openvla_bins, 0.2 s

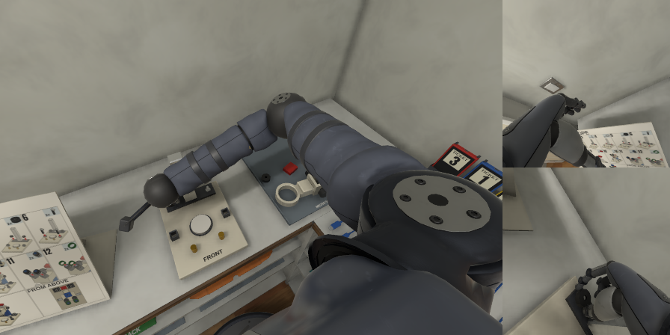R -248 103 691, 14 51 85, -73 -52 44, 5, tips 0 33 124, 32 62 125, 6 44 70, -10 42 62, -22 41 56. L -475 -8 268, 0 64 77, 65 59 -49, 96, tips 15 12 123, 21 -106 124, 4 -106 125, -13 -107 122, -28 -104 102. Base. Head -40 50. Camera 644, 0 -64 -77

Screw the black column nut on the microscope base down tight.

128 128 128 128 128 128 0 128 128 127 127 129 127 128 128 128 128 128 128 128 128 128 128 128 128 128 128 128 255 128 128 128 128 128 128 128 128 128 128 128 128 128 128 128 128 128 128 128 128
